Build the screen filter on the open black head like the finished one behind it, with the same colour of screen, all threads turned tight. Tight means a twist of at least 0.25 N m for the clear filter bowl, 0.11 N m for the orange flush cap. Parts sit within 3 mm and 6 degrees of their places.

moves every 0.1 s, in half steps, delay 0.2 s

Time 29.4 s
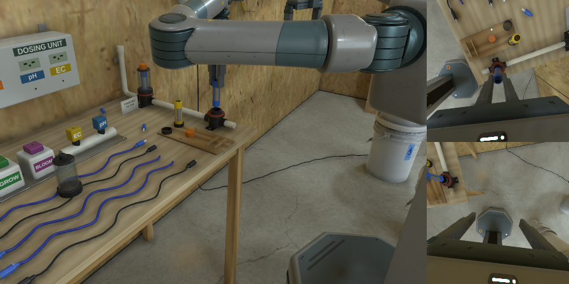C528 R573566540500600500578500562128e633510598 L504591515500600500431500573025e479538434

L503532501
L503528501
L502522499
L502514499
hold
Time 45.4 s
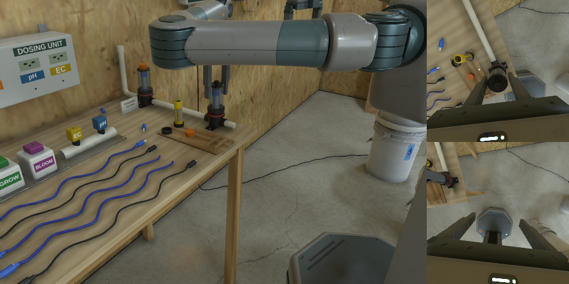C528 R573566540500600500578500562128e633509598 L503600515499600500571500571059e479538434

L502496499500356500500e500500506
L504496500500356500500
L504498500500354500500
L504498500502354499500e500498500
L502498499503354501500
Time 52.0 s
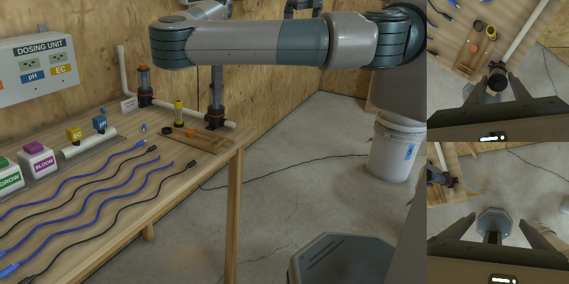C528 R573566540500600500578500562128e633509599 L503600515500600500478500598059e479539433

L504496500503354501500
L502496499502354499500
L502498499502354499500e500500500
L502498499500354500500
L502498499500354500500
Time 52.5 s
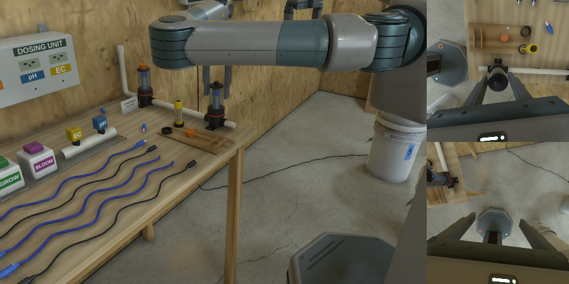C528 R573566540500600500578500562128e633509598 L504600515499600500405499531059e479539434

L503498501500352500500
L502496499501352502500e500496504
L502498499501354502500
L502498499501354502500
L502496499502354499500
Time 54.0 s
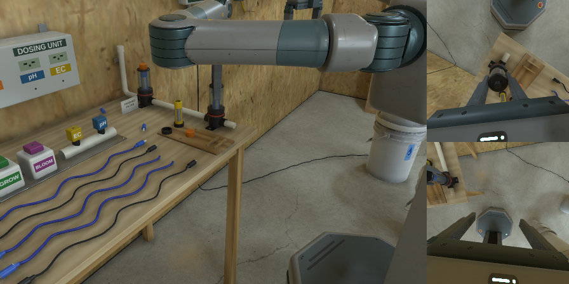C528 R573566540500600500578500562128e633509598 L503600515500600500500500400048e479538433

L503498501500646500491
L503498501500646500500
L503498501500648500500
L503498501500648500500e500498506
L503498501500648500500
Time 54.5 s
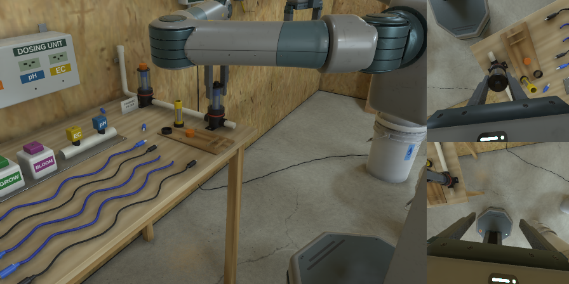C528 R573566540500600500578500562128e633510598 L503600515500600500415500447048e479538433

L503498501501646502500
L503498501499646503500
L504498500499648503500
L504498500499648503500e500500506
L504498500499648503500
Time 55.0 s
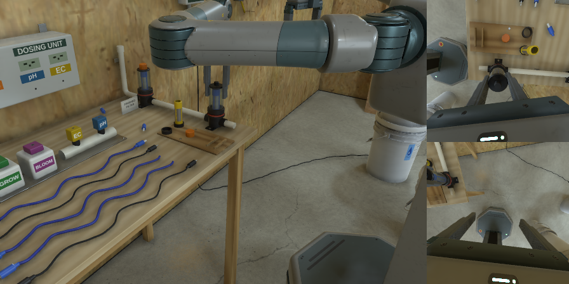C528 R573566540500600500578500562128e633510598 L503600515500600500412500547048e479538433

L504498500499648503500
L504498499499648503500
L502498499501648502500e501500502
L502498499501646502500
L502498499501646502500
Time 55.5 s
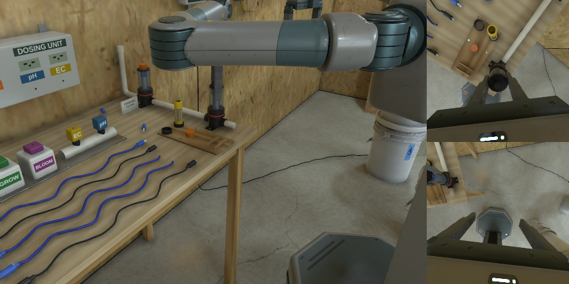C528 R573566540500600500578500562128e633509599 L503600515500600500497500600048e479539433

L502498499501646502500
L502498499501648502500
L502498499501648502500e500496506
L502498499501640502500
L502498499501600502500
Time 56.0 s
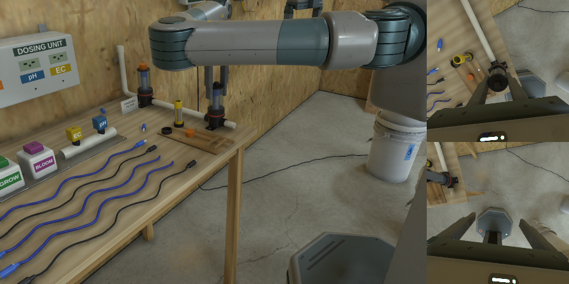C528 R573566540500600500578500562128e633509599 L503600515500600500585500553048e479539433

L502498499501556502500
hold
hold
hold
hold
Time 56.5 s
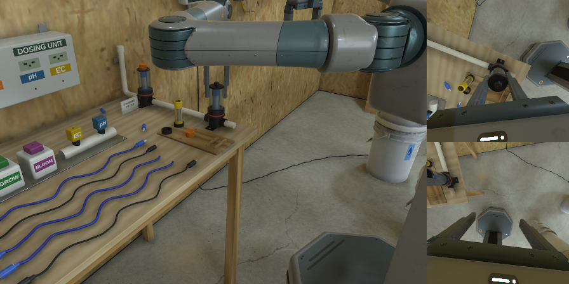C528 R573566540500600500578500562128e633509598 L503600515500600500600500491048e479538433

L502498499501496502511
L502498499501484502500
L502498499501448502500
L504498500500408500500
L504498500500380500500
L504498500500368500500e500500506
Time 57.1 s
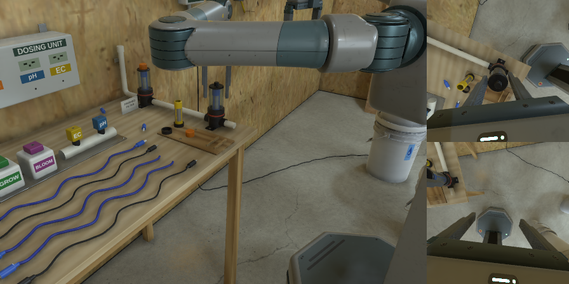C528 R573566540500600500578500562128e633509598 L503600514500600500600500500059e479539433

L503498501500364500500
L503498501500362500500
L503498501503362501500
Re500502500 L503498501503362501500e501498502
L504498499501362502500
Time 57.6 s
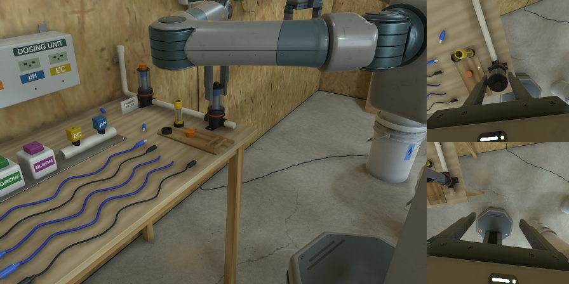C528 R573566540500600500578500562128e633509599 L503601515500600500562500578059e479539434

L504496499500362500500
L502496499502362499500
L503496501502362499500e499496503
L503498501502362499500
L503498501500362500500
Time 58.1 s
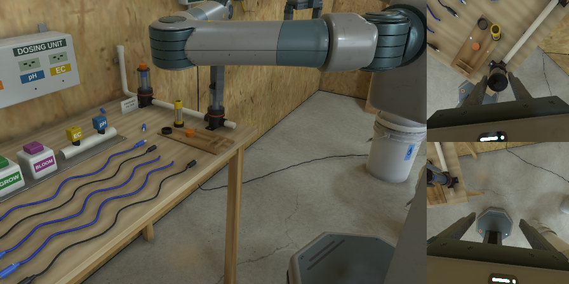C528 R573566540500600500578500562128e633509598 L504600515499600500469500595059e479539434

L502498499500362500500
L502498499500360500500
L502498499501360502500
L502498499501362502500
L502498499501362502500e501498502
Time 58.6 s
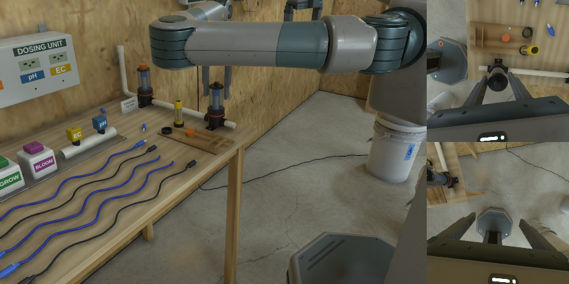C528 R573566540500600500578500562128e633509598 L503601515500600500404500527059e479539434

L502498499502362499500
L502498499502362499500
L504498499502368499500
L502498499500402500500
L503496501501440502483
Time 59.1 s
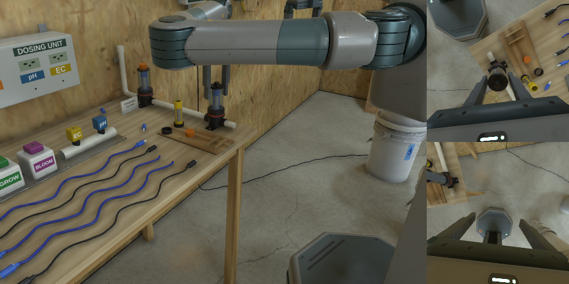C528 R573566540500600500578500562128e633509599 L503600515500600500424500435059e479539433

L503498501501480502500e500494504
L504498500500510500500
L504498500500552500500
L504498500498592501491
L504498500498622501500
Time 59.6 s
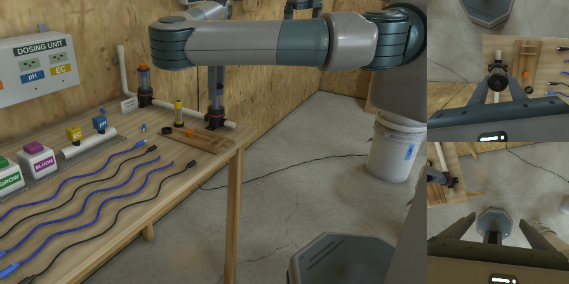C528 R573566540500600500578500562128e633509599 L503601515500600500458500409048e479538433

L504498499498634501500
L504498499498638501500e500496504
L504498499498638501500
L504498499498636501500
L504498499499636503500
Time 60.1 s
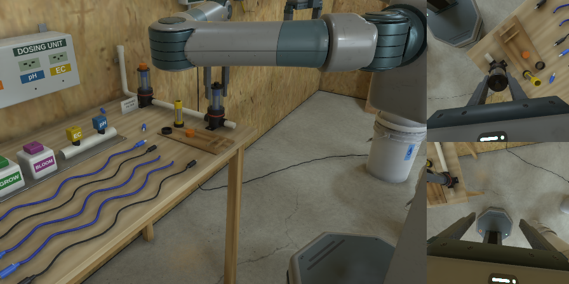C528 R573566540500600500578500562128e633509599 L503601515500600500406500465048e479539433

L502498499499638503500
L502498499499638503500
L502498499499638503500e500498504
L502498499499638503500
L502498499499638503500
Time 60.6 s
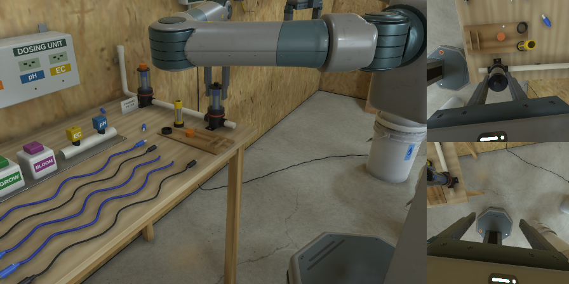C528 R573566540500600500578500562128e633509598 L504601515500600500419500558048e479539433

L502498499499638503500
L500498500501636502500
L500498500501634502500e500496506
L500498500501624502500
L500498500501610502500
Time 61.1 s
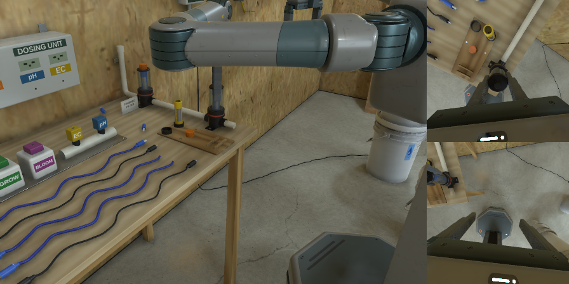C528 R573566540500600500578500562128e633509598 L504601515500600500503500600048e479539433

L500498500501590502500
L500498500501568502500
L500498500501542502500
hold
hold
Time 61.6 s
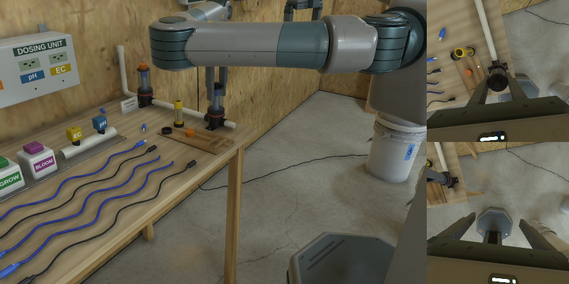C528 R573566540500600500578500562128e633509598 L504601514500600500570500571048e479539433

hold
hold
L502498499500504500516
L502496499
hold
